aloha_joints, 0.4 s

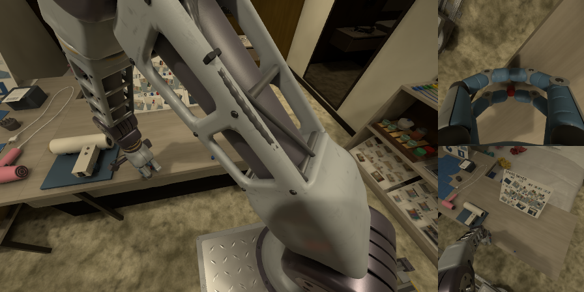R joints -46 40 110 0 30 5, 656 375 17, 0 0 -100, 75 66 0, 0, tips 19 -8 131, 18 4 131, -18 12 130, -18 -13 131. Torso joints 394. Base. Camera 292 175 559, 62 -12 -78, -20 -98 0
[-0.795, 0.697, 1.921, -0.001, 0.525, 0.080, 0.00, 0.019, -0.008, 0.131, 0.018, 0.004, 0.131, -0.018, 0.012, 0.130, -0.018, -0.013, 0.131, 0.394, 0.000, 0.000, 0.000]

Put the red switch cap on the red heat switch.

[-0.841, 0.707, 1.654, -0.001, 0.781, -0.155, 0.00, 0.019, -0.007, 0.129, 0.018, 0.002, 0.128, -0.018, 0.008, 0.129, -0.018, -0.009, 0.129, 0.394, 0.000, 0.000, 0.000]
